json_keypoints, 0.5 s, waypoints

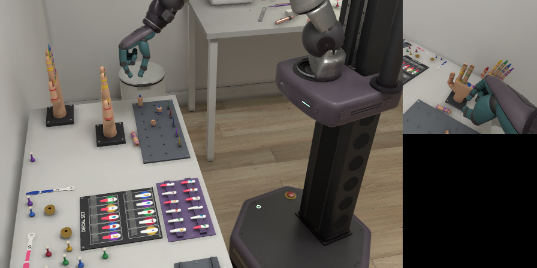R 542 -221 955, 12 24 -96, 97 -21 6, 6, tips 15 30 123, 16 59 124, 6 44 74, -10 40 65, -21 39 59. Base. Camera 922 966 1629, -37 -72 -58, -90 44 1
{"arm": {"points": [528.2, -250.7, 1070.8, 529.4, -218.7, 954.5, 554.7, -224.2, 956.1], "thumb": [15.2, 30.4, 123.4], "index": [15.8, 58.8, 124.4], "middle": [6.5, 43.8, 73.5], "ring": [-10.3, 40.4, 64.9], "little": [-21.4, 39.2, 58.7]}, "base": [0.0, 0.0, 0.000]}

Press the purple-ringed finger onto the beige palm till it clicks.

{"arm": {"points": [516.4, -247.6, 1030.1, 517.8, -199.2, 919.8, 539.0, -203.2, 920.4], "thumb": [15.5, 32.4, 123.5], "index": [16.0, 58.8, 124.5], "middle": [6.1, 43.3, 73.7], "ring": [-9.9, 40.4, 65.7], "little": [-21.1, 39.0, 59.3]}}
